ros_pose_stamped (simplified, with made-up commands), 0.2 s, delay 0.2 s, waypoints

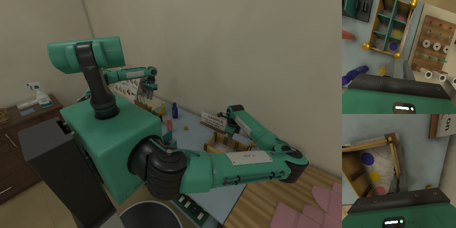R 640 -196 80, 1 0 -100, 100 9 1, 5. L 560 469 183, -31 -3 -95, -9 100 0, 24. Base. Camera -91 -458 772, 57 60 -56, 70 -71 -6
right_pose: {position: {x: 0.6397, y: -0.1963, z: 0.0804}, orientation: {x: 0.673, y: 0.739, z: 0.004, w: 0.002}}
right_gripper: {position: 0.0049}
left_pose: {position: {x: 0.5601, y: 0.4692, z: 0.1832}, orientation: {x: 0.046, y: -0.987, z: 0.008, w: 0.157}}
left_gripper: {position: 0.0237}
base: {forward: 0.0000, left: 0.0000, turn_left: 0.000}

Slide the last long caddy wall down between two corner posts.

right_pose: {position: {x: 0.6391, y: -0.1963, z: 0.0748}, orientation: {x: 0.674, y: 0.739, z: -0.001, w: 0.000}}
right_gripper: {position: 0.0000}
left_pose: {position: {x: 0.5595, y: 0.4700, z: 0.1832}, orientation: {x: 0.046, y: -0.987, z: 0.007, w: 0.157}}
base: {forward: 0.0001, left: 0.0003, turn_left: 0.000}
